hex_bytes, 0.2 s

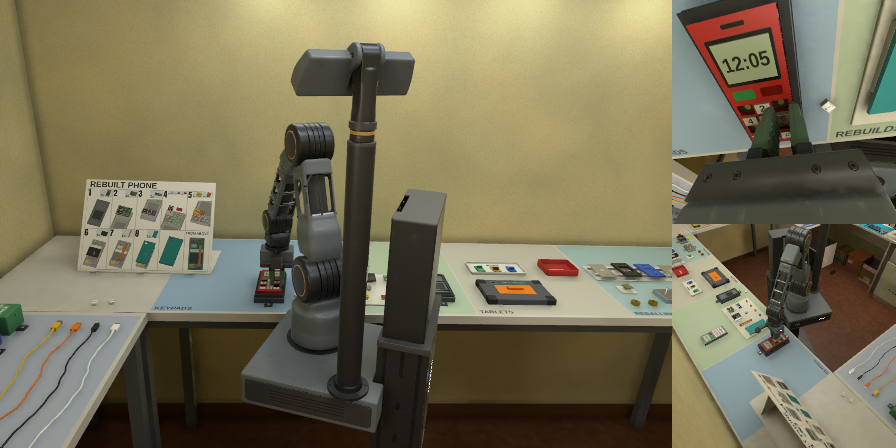R -150 686 1358, 0 100 0, 100 0 4, 16. Base. Camera 735, 1 35 94, 100 -4 0

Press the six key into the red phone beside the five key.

8067FF812800800800FFF800800800
